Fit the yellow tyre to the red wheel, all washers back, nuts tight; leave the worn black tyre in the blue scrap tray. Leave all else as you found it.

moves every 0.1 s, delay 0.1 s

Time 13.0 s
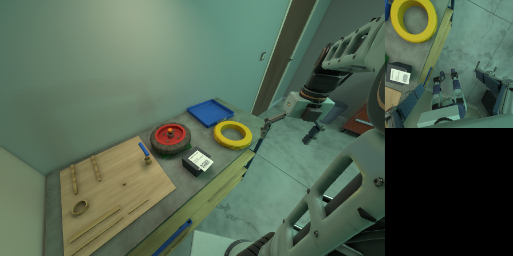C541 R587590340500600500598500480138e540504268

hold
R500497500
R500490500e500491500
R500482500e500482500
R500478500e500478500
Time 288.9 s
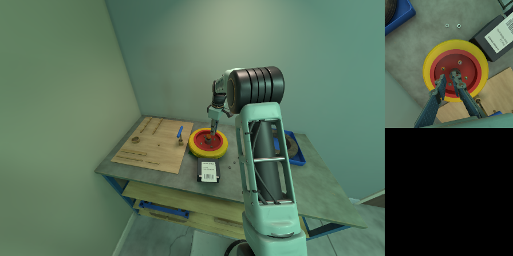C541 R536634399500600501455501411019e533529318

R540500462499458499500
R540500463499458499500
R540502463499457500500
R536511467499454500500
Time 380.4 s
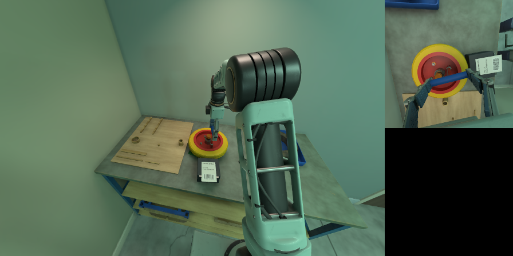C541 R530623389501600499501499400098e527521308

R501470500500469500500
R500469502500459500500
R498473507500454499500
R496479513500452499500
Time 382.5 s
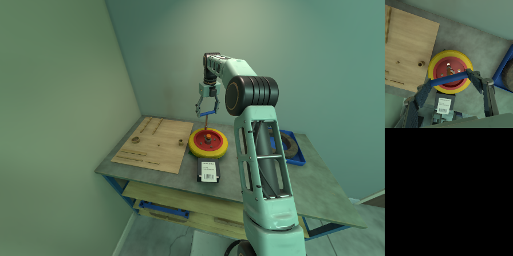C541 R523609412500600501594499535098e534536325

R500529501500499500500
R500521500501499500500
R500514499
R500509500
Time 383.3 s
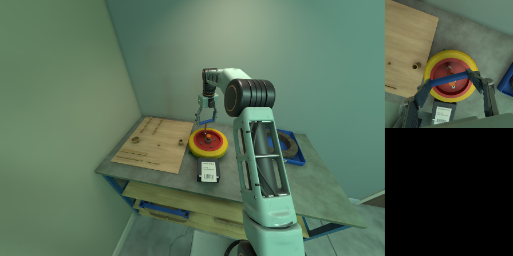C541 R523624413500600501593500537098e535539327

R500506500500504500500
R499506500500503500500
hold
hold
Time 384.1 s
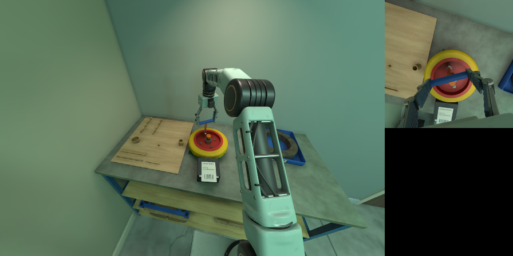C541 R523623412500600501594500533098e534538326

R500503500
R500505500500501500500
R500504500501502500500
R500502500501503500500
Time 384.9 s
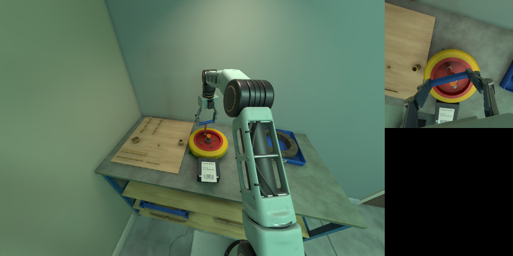C541 R523625412500600500595500531098e534539326

hold
R500500500500503500500
R500500500500516501500
R500500500501530501500
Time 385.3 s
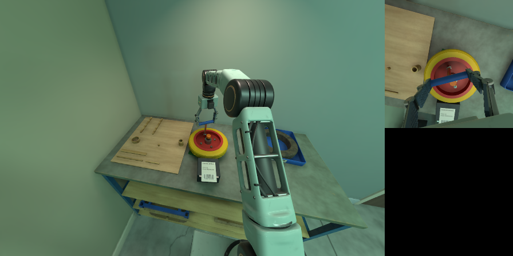C541 R523625412500600500597500526098e534539326

R499500500500536500500
R499500501500537500500
R499500501500538500500
R499500500501538500500
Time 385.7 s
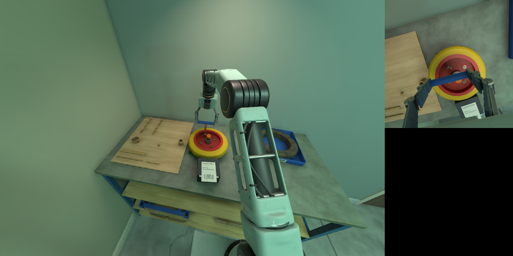C541 R523625412500600500597500474098e531539326

R499500500501538500500
R500500500501539500500
R500500501501540500500
R500500501501540500500
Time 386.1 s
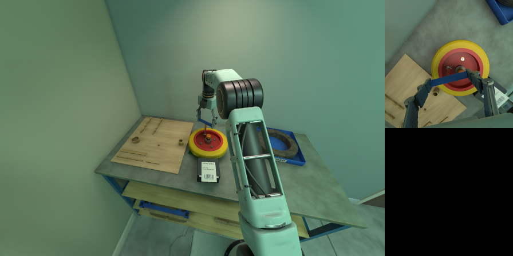C541 R522625412500600500569500428098e528539326

R500500500501541500500
R500500500501539500500
R499500500501526500500
hold
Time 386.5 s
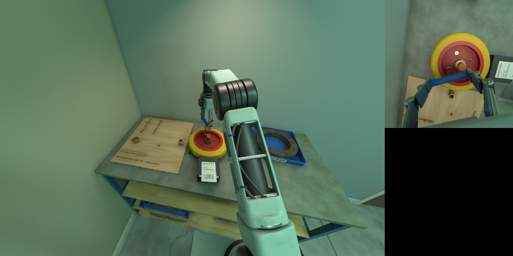C541 R522625412500600500526500403098e526539326

hold
hold
R500500500500498500500
R500499500500493500500
R499494500500492500500
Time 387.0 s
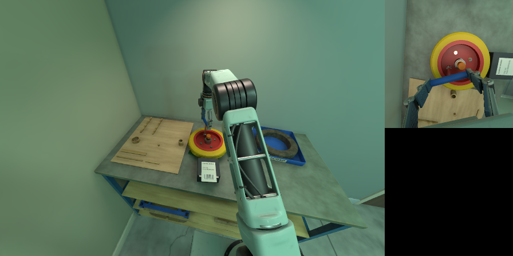C541 R522625412500600500524500403098e525539326

R499488500500497500500
R499479500500502500500
R495475499500505500500
R477482497500510500500
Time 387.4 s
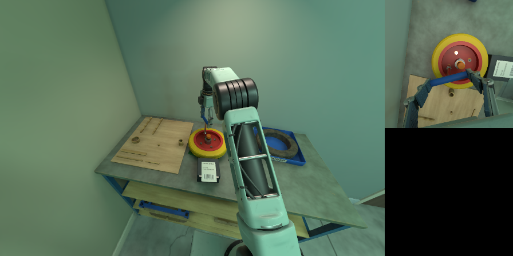C541 R522620412500600500529500404098e526538325

R459493494500515500500
R450499493500517500500
R451500493500516500500
R451500492500516501500
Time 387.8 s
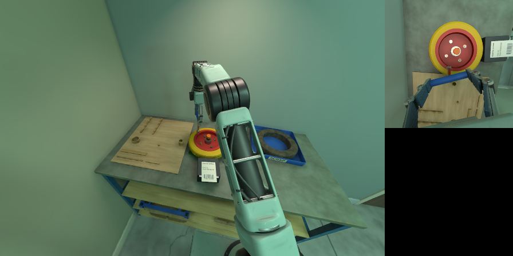C541 R508616410500600500510500400098e519538323

R451500493500516501500
R456500494500514500500
R464500495500512500500
R478500497501507501500
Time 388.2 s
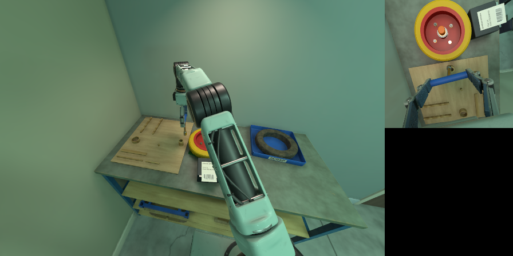C541 R487616407500600500486500401098e509542323

R491499498501503501500
hold
hold
hold
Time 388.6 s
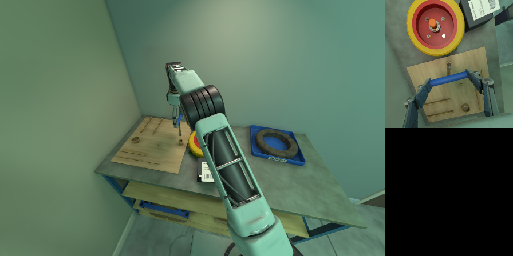C541 R481616406500600501479501402098e506542322

R500500500
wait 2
R500513500
R500526500
R500531500
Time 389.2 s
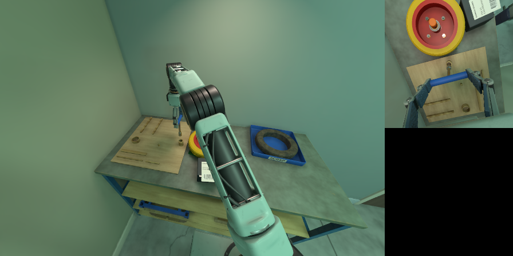C541 R481618407500600501479501402098e506543322

R500527500
R500519500
R500512500
R500505500
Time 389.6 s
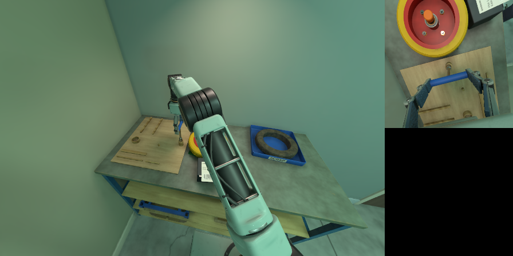C541 R481629407500600501479500402098e505545323

hold
hold
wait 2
R500510500
R500520500
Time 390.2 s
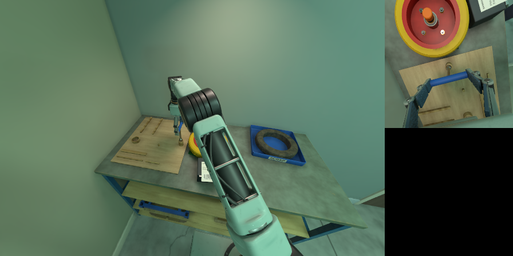C541 R481631407500600501479501402098e505545323

R500521500
R500515500
R500508500500500500500
R500504500500500500514
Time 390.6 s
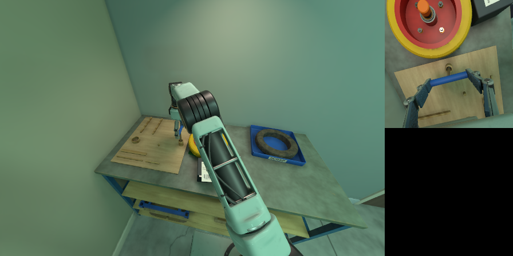C541 R481639407500600501479501402098e504547324

hold
hold
hold
hold
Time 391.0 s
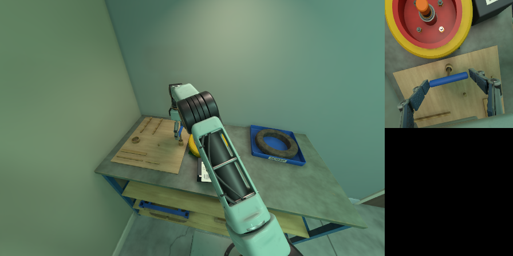C541 R481640407500600500479500402112e504548324

hold
hold
hold
hold
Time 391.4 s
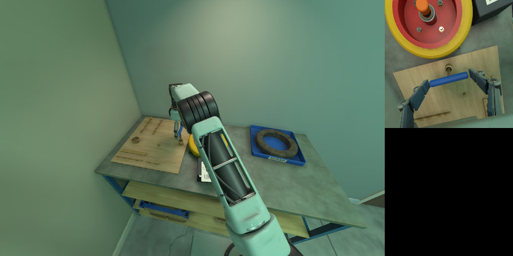C541 R481640407500600501479501402112e504547324

hold
hold
hold
hold
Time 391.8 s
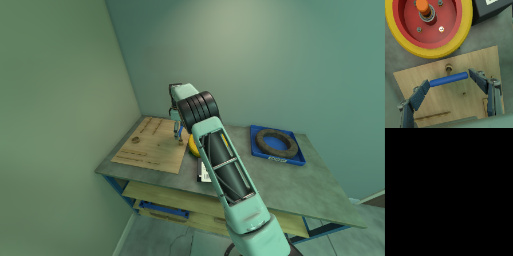C541 R481640407500600501479501402112e504547324

hold
hold
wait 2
R500486500
R503474498500497500500
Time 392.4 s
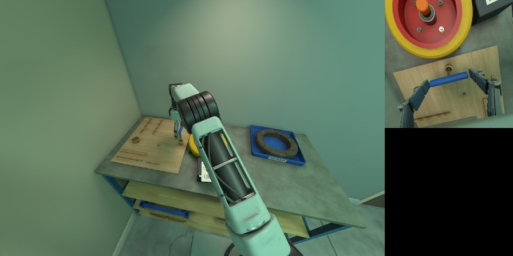C541 R481639407500600500479500402112e504547324

R518477493500484500500
R535488487499471499500
R546495484499465499500
R548498482499464500460
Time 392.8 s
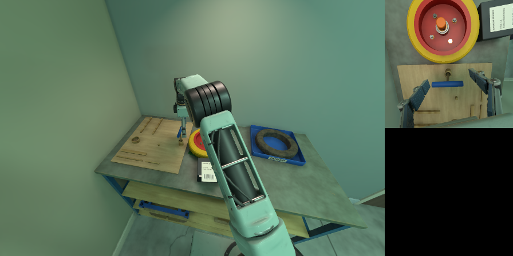C541 R491631403500600500509500400112e509539321

R549500482500464500460
R549501483500463499460
R547506483499461499460
R542513485499459499460
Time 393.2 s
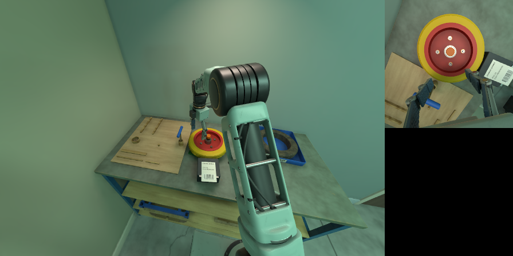C541 R512631395500600501560501420087e522528315

R530523490499462499460
R514528495499469500460
R504521498500481500460
R501509499500493499463
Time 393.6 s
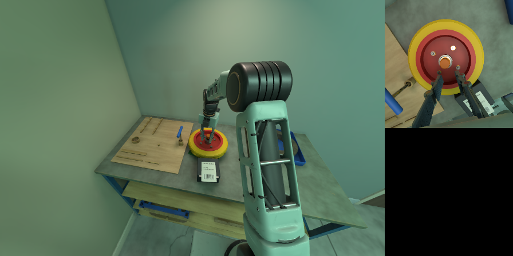C541 R523641391500600500592500460030e531527315

hold
R500500500500500500500
hold
R500500500
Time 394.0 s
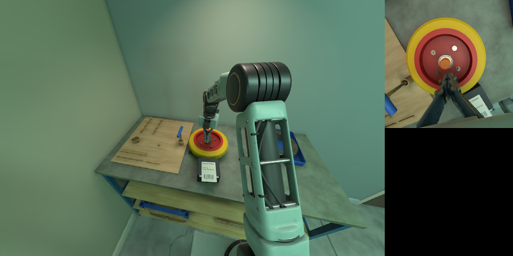C541 R523642391500600500593500463000e531527316

hold
hold
hold
R501509500
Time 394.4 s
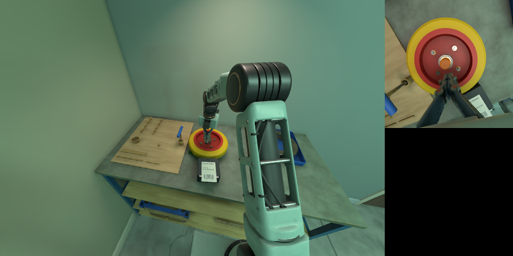C541 R523642391500600500593500463000e531527316

R501517501
R502519504
R503514507
R505506511
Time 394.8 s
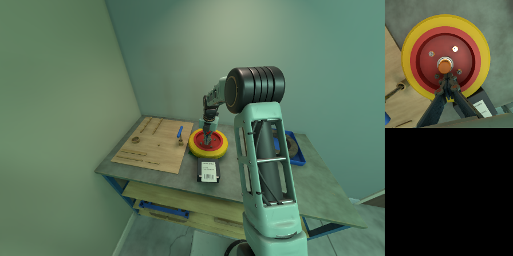C541 R524648392500600500593500463000e531530318

R506500515
R509498524
R513497535
R517498545
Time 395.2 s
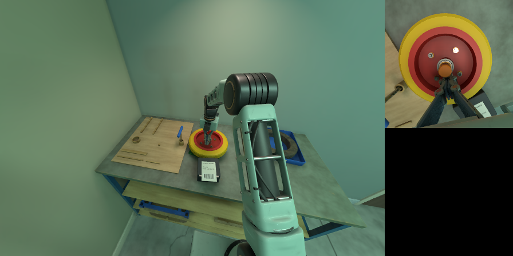C541 R525649395499600495593499463000e533534324

R519499552
R498504492498500500500 B500500500
R493504474
hold
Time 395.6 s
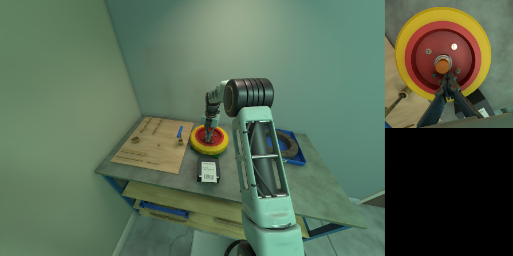C541 R524651394498600492593499463000e533538325

hold
R501502502500500500500
R500492501
R501477502
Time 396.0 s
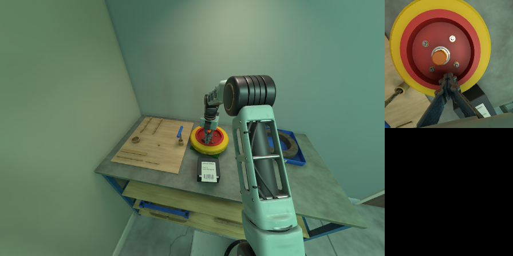C541 R525650395499600493593499463000e533536324

R502466497501500500500
R503461483
R503460469502500499540
R503463461502500499540
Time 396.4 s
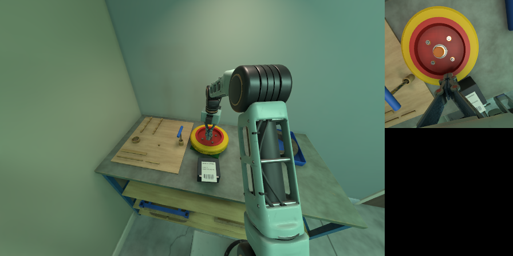C541 R525635390499600495593499463000e533529317

R504466458502500500540
R504466457502500500540
R504469460501500499540
R503475468500500499540
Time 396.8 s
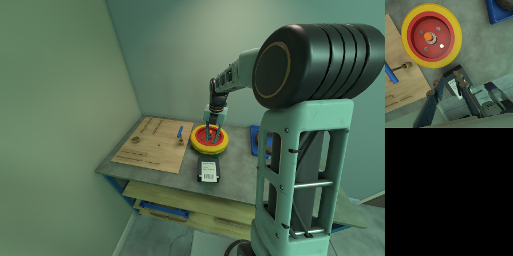C541 R527620372499600500593501463036e535513296

R502485480500500500540
R501493491499500500533
hold
hold
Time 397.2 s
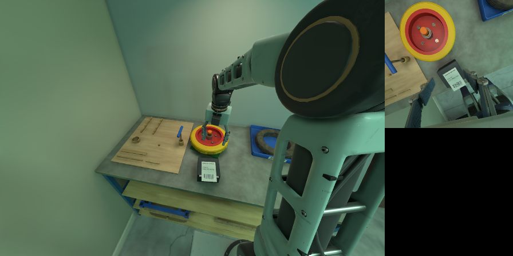C541 R528614365500600500593500463091e535508285

hold
hold
hold
R500500500
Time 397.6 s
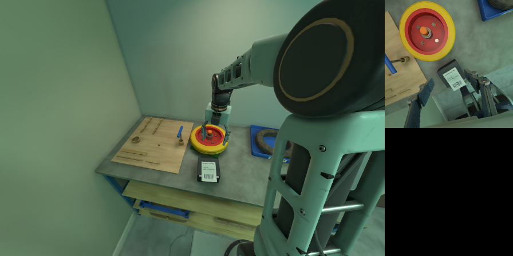C541 R528614365500600500593500463090e535508286

hold
hold
hold
hold
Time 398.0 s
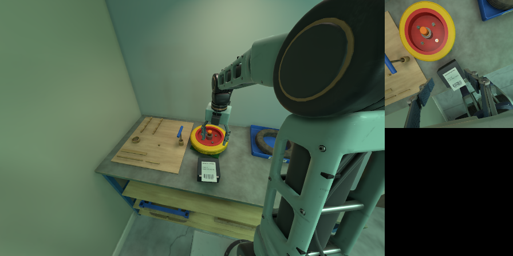C541 R528614365500600500593500463090e535508286

hold
hold
hold
hold
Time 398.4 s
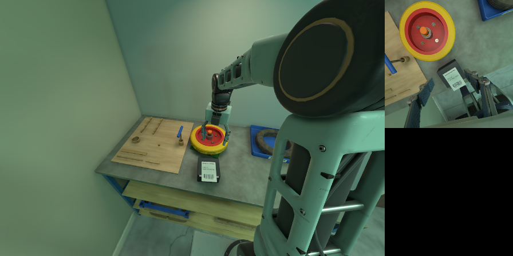C541 R528614365500600500593500463090e535508285

done
